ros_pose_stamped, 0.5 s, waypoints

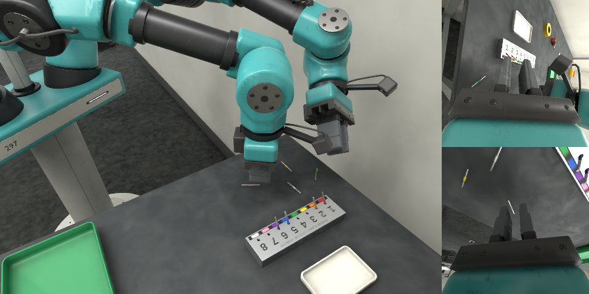R 805 21 59, -3 3 -100, 41 -91 -4, 17. L 910 105 104, 43 -74 -52, -33 -67 67, 17. Camera 995 -351 467, -46 62 -64, 83 56 -6
right_pose: {position: {x: 0.8055, y: 0.0208, z: 0.0594}, orientation: {x: -0.978, y: -0.210, z: 0.009, w: 0.019}}
right_gripper: {position: 0.0167}
left_pose: {position: {x: 0.9098, y: 0.1052, z: 0.1043}, orientation: {x: 0.870, y: -0.059, z: 0.277, w: 0.404}}
left_gripper: {position: 0.0169}

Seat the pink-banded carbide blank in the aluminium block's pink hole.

right_pose: {position: {x: 0.8036, y: 0.0389, z: 0.0376}, orientation: {x: -0.964, y: -0.267, z: -0.005, w: 0.003}}
left_pose: {position: {x: 0.9111, y: 0.1116, z: 0.1055}, orientation: {x: 0.864, y: -0.055, z: 0.277, w: 0.416}}
